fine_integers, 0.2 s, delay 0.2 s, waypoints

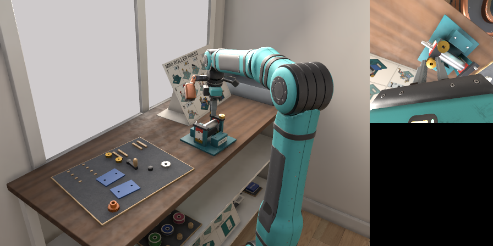R 414 -422 114, 0 0 -100, -47 88 0, 22. Camera 32 795 740, 34 -81 -47, -92 -39 2
41436,-42227,11394,-7639,30451,56,2227

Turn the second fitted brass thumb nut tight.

41243,-42201,11393,8479,30286,125,1229
